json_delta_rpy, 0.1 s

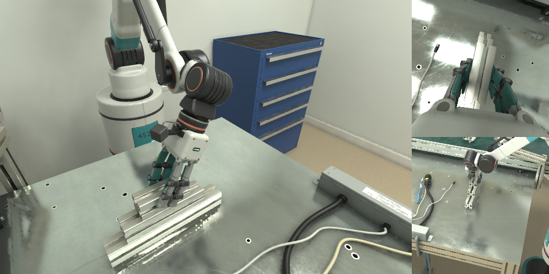R 658 -168 126, 0 -49 -87, -100 0 0, 45. Camera 1011 -310 505, -68 50 -54, 59 81 0

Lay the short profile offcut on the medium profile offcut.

{"arm": {"position": {"x": 0.1, "y": -0.2, "z": -0.9}, "grip": 0.71}}
